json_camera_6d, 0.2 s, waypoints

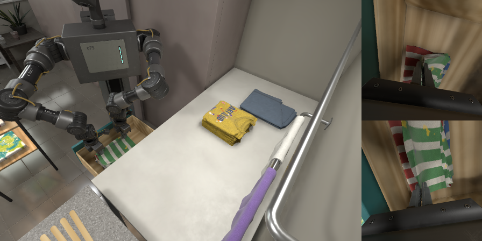R -451 177 1084, 3 58 81, 76 52 -40, 5. L -347 94 1172, -7 68 73, 76 52 -40, 4. Base. Camera 1649, 4 -70 -72
{"right": {"position": [-0.451, 0.177, 1.084], "rotation": [0.654, -0.626, 0.425, 0.756, 0.516, -0.403], "gripper": 0.005}, "left": {"position": [-0.347, 0.094, 1.172], "rotation": [0.650, -0.525, 0.550, 0.757, 0.516, -0.401], "gripper": 0.004}, "base": [0.000, 0.000, 0.000]}

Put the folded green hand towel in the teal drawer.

{"right": {"position": [-0.456, 0.176, 1.089], "rotation": [0.655, -0.625, 0.425, 0.755, 0.522, -0.396], "gripper": 0.000}, "left": {"position": [-0.352, 0.093, 1.177], "rotation": [0.649, -0.530, 0.546, 0.757, 0.521, -0.394], "gripper": 0.000}, "base": [0.000, 0.000, 0.000]}
